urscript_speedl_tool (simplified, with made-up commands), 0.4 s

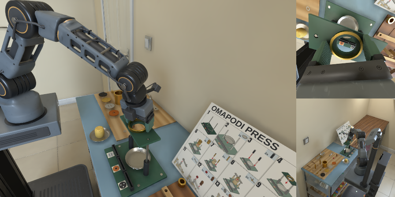R -15 349 443, 12 97 19, 85 0 -52, 75. Base. Camera 557, 2 49 87, 100 -5 0

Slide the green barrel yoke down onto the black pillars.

speedl(in_tool([-0.006, -0.001, 0.026, 0.00, 0.00, 0.00]), a=5)
rq_move(73)
set_base([0.000, 0.000, 0.000])
